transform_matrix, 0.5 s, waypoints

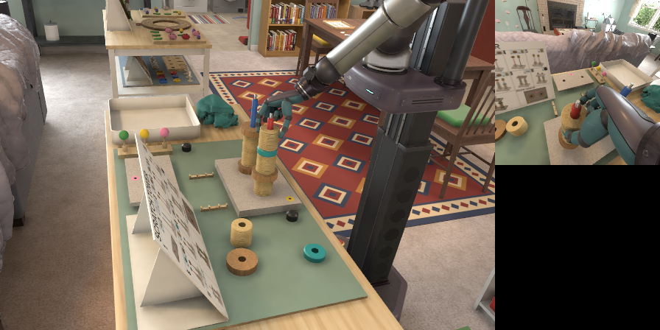R 451 71 250, 32 35 -88, 74 -67 0, 35, tips 16 12 124, 15 80 125, 7 45 63, -10 43 56, -22 42 51. Base. Camera 881 1063 773, -30 -81 -51, -95 31 8
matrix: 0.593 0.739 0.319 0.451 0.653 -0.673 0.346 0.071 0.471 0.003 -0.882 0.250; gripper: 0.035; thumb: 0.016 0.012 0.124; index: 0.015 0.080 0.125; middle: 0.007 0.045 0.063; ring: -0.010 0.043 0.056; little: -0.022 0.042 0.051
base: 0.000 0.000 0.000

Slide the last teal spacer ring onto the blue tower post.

matrix: 0.593 0.739 0.319 0.452 0.654 -0.674 0.345 0.071 0.470 0.004 -0.883 0.302; gripper: 0.045; thumb: 0.015 0.003 0.125; index: 0.016 0.090 0.125; middle: 0.007 0.043 0.070; ring: -0.010 0.041 0.062; little: -0.021 0.040 0.056
